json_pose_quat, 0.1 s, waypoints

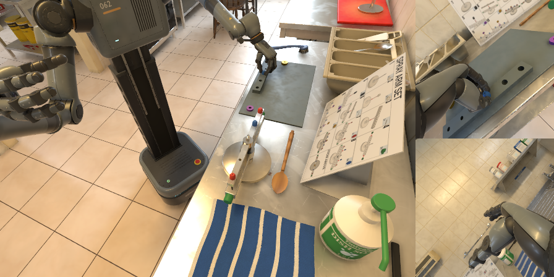R 546 -280 1349, 30 95 11, 93 -32 18, 96, tips 17 -13 122, 29 106 123, 6 107 125, -18 107 121. L 332 477 902, 2 -9 -100, -93 -36 1, 11, tips 16 -33 123, 25 -59 125, 6 -63 123, -13 -41 65. Base. Camera 955 -247 1529, -56 33 -76, 59 80 -9
{"right": {"position": [0.546, -0.280, 1.349], "rotation": [0.383, -0.498, -0.441, -0.641], "gripper": 0.096, "thumb": [0.017, -0.013, 0.122], "index": [0.029, 0.106, 0.123], "middle": [0.006, 0.107, 0.125], "ring": [-0.018, 0.107, 0.121]}, "left": {"position": [0.332, 0.477, 0.902], "rotation": [0.029, 0.825, -0.563, 0.034], "gripper": 0.011, "thumb": [0.016, -0.033, 0.123], "index": [0.025, -0.059, 0.125], "middle": [0.006, -0.063, 0.123], "ring": [-0.013, -0.041, 0.065]}, "base": [0.000, 0.000, 0.000]}

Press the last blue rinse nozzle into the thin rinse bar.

{"left": {"gripper": 0.000, "thumb": [0.019, -0.046, 0.119], "index": [0.024, -0.048, 0.121], "middle": [0.006, -0.059, 0.122], "ring": [-0.013, -0.040, 0.061]}}
